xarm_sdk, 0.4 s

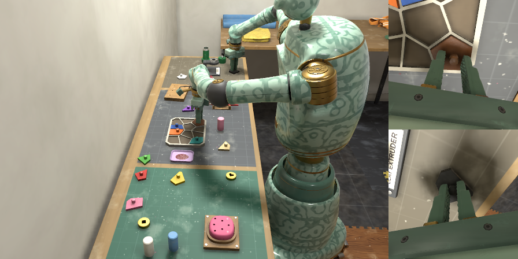R 309 -680 26, 1 0 -100, -79 -61 0, 13. L 476 -100 32, 0 0 -100, -18 -98 0, 25. Camera 402 1234 847, 6 -84 -55, -100 -7 -1
right.set_servo_cartesian([308.9, -679.5, 25.9, -179.9, -0.3, -52.4])
right.set_gripper_position(97)
left.set_servo_cartesian([476.5, -99.7, 32.2, -180.0, -0.1, -10.2])
left.set_gripper_position(191)

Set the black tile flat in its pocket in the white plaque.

right.set_servo_cartesian([318.4, -659.2, 93.1, -179.9, -0.4, -53.4])
right.set_gripper_position(0)
left.set_servo_cartesian([483.4, -53.1, 85.1, -180.0, -0.2, -12.2])
